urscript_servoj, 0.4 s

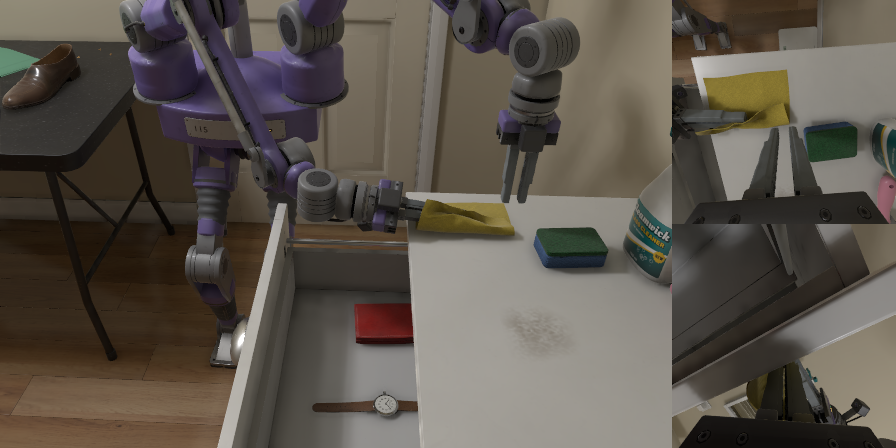R joints -39 64 133 84 44 -59, 445 465 225, 10 99 -9, -81 13 57, 2. L joints 37 36 103 5 83 -36, 456 546 280, 0 0 -100, -3 100 0, 14. Torso joints 274. Camera 1269 314 797, -81 -5 -58, -6 100 -1
servoj([-0.6874, 1.1210, 2.3291, 1.4691, 0.7747, -1.0380]) # right
rq_move(248) # right
servoj([0.6476, 0.6366, 1.7930, 0.0891, 1.4571, -0.6268]) # left
rq_move(211) # left
set_torso([0.274])

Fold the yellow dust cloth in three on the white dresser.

servoj([-0.6674, 1.1481, 2.2837, 1.4372, 0.8861, -1.4805]) # right
rq_move(242) # right
servoj([0.6504, 0.6315, 1.8066, 0.0893, 1.4576, -0.6293]) # left
